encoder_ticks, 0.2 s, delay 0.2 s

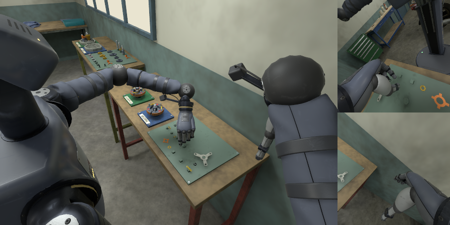R joints 100 59 -62 110 -101 99 -133, 506 -275 356, 0 0 -100, 100 0 0, 96, tips 15 -12 123, 21 106 124, 4 106 125, -13 107 122, -28 104 102. L joints 85 29 -96 77 130 -76 -88, 501 69 79, -5 -6 -100, 61 79 -8, 6, tips 15 -32 125, 16 -62 126, 6 -43 75, -10 -40 66, -22 -39 59. Torso joints 698. Base. Camera 131 -389 672, 45 67 -60, 83 -56 0
3186,2724,1345,3304,900,3174,530,96,15,-12,123,21,106,124,4,106,125,-13,107,122,-28,104,102,3020,2380,954,2922,3529,1178,1044,6,15,-32,125,16,-62,126,6,-43,75,-10,-40,66,-22,-39,59,698,0,0,2048

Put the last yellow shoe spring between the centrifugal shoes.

3185,2725,1345,3306,900,3173,531,96,15,-12,123,21,106,124,4,106,125,-13,107,122,-28,104,102,3018,2144,934,2716,3510,959,773,6,15,-33,125,16,-61,126,6,-43,75,-10,-40,65,-21,-39,59,699,0,0,2048
